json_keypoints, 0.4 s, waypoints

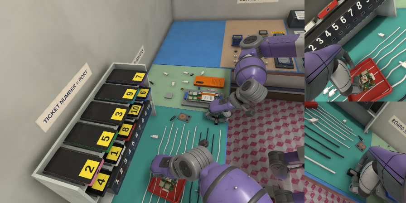R 463 -58 0, 4 -1 -100, 100 -8 4, 4, tips 17 32 106, 18 59 108, 6 43 74, -10 41 66. L 619 243 62, 0 0 -100, -98 22 0, 12, tips 18 -28 107, 18 -66 108, 6 -44 74, -10 -40 66. Base. Camera 500 504 719, 28 -64 -71, -96 -25 -15
{"right": {"points": [457.5, -57.1, 120.3, 451.0, -56.9, -0.1, 474.6, -58.7, 0.9], "thumb": [17.1, 32.4, 106.4], "index": [18.3, 58.9, 108.1], "middle": [6.1, 43.2, 73.9], "ring": [-9.7, 40.7, 65.8]}, "left": {"points": [619.2, 243.4, 182.4, 603.7, 247.0, 62.4, 634.9, 239.9, 62.4], "thumb": [17.6, -27.8, 106.6], "index": [17.9, -65.8, 107.7], "middle": [6.5, -43.7, 74.4], "ring": [-10.3, -39.9, 65.8]}, "base": [0.0, 0.0, 0.000]}

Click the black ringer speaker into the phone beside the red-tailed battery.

{"right": {"points": [457.5, -57.1, 123.0, 452.8, -57.0, 2.7, 472.7, -58.6, 3.6], "thumb": [18.7, 41.4, 102.6], "index": [19.6, 50.7, 103.5], "middle": [6.1, 43.3, 68.7], "ring": [-9.7, 40.7, 60.6]}, "left": {"points": [619.2, 243.4, 182.4, 603.7, 247.0, 62.4, 635.0, 239.9, 62.4], "thumb": [17.6, -27.3, 106.5], "middle": [6.5, -43.8, 74.6], "ring": [-10.3, -39.9, 65.9]}, "base": [0.0, 0.1, 0.000]}
